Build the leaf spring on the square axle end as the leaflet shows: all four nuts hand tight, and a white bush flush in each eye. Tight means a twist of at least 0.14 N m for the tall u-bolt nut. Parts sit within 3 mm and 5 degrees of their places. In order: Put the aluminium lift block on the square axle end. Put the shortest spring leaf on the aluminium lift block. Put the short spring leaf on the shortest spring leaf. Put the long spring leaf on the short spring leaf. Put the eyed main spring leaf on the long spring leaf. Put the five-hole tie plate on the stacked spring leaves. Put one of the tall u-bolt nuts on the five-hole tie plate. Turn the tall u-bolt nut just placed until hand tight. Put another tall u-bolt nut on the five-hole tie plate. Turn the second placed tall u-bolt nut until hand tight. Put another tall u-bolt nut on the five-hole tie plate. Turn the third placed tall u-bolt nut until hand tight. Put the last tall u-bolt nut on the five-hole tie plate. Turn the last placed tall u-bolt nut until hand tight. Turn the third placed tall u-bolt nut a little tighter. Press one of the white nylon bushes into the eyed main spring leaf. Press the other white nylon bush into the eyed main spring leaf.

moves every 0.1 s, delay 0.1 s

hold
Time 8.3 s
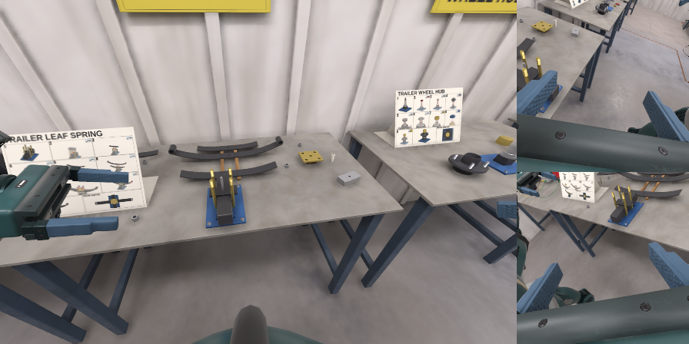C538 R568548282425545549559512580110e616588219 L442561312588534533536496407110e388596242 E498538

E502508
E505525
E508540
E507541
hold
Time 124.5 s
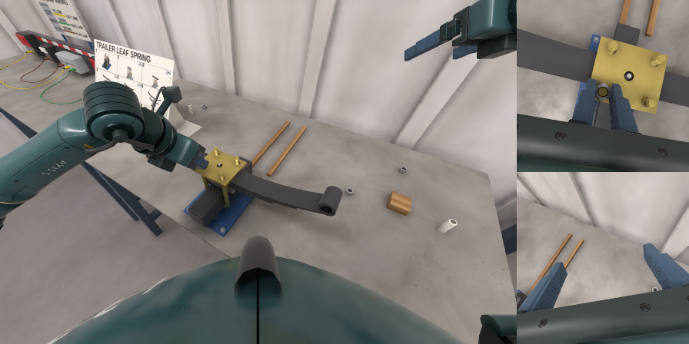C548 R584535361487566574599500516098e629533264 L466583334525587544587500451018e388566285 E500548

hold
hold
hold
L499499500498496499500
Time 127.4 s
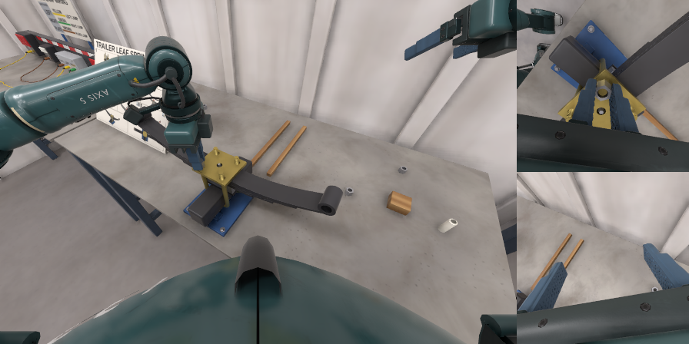C548 R584535361487566574599500516098e629533264 L465583333500600500500500600018e399542301 E500548

L500500501500536500500
L500500501500553500500
L500500501500558500500
L500500500500558499500e498497499
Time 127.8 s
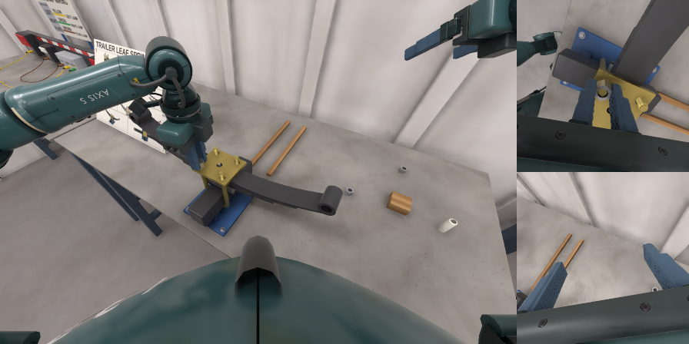C548 R584535361487566574599500516098e629533264 L465583333500600500543500590018e399542301 E500548

L500500500500558500500
L500500500500558500500
L500500500500558500500
L499500500500558500500
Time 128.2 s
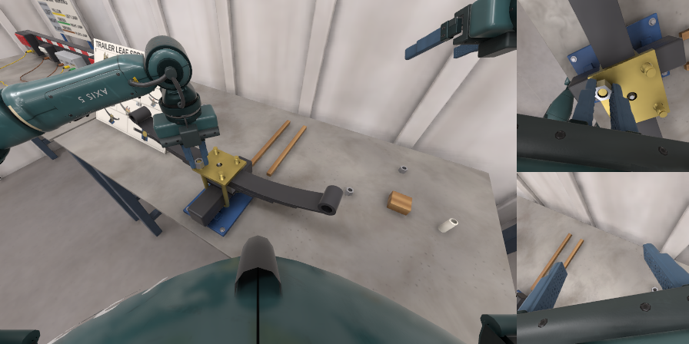C548 R584535361487566574599500516098e629533264 L465583333500600500597500525018e399542301 E500548

L499500500500558500500
L499500500500559500500
L499500500500559500500
L499500500500559500500
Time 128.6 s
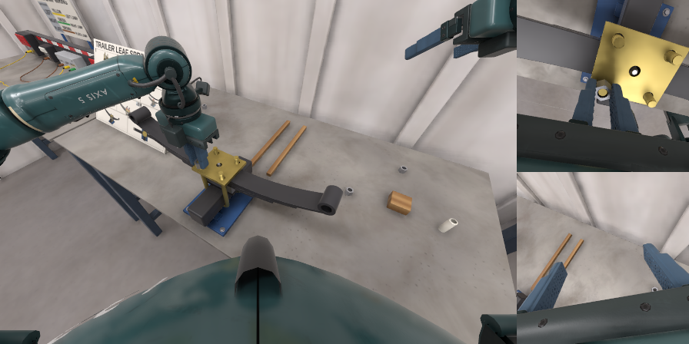C548 R584535361487566574599500516098e629533264 L465583333500600501582500443018e399542301 E500548

L499500500500558500500e500495500
L498500500500558501500
L498500500500558500500
L498500501500558500500
